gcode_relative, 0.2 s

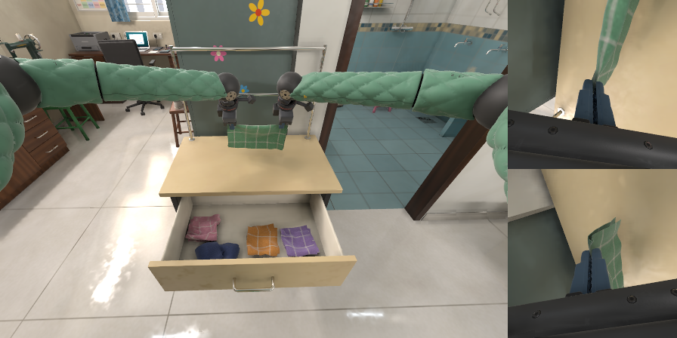R 937 -115 953, 44 2 -90, -90 -2 -44, 2. L 930 92 952, 44 1 -90, -90 -3 -44, 2. Base. Head 0 39. Camera 151 0 1362, 77 0 -64, 0 -100 0

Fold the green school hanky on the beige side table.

T1 G91 G1 X0.0 Y0.0 Z0.0 A0.0 B0.0 C0.0 S0.0
T2 G91 G1 X0.0 Y0.0 Z0.0 A0.0 B0.2 C0.0 S4.8
